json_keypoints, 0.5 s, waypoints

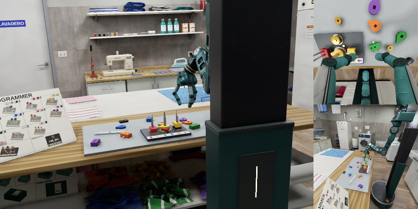R 432 18 152, 1 2 -100, -47 -88 -2, 54, tips 0 -36 152, 31 18 153, -30 18 153. Base. Camera -853 415 473, 96 -18 -23, -20 -98 -5
{"arm": {"points": [429.9, 16.0, 271.6, 449.0, 50.9, 152.5, 414.4, -14.7, 150.8], "thumb": [0.0, -35.5, 152.5], "index": [30.7, 17.7, 152.8], "middle": [-30.5, 17.6, 152.7]}, "base": [0.0, 0.0, 0.000]}

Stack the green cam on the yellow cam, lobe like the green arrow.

{"arm": {"points": [493.8, -133.6, 177.3, 497.1, -97.0, 57.2, 490.6, -171.1, 57.5], "thumb": [0.0, -35.3, 153.2], "index": [30.9, 18.1, 152.8], "middle": [-31.0, 17.6, 152.8]}}
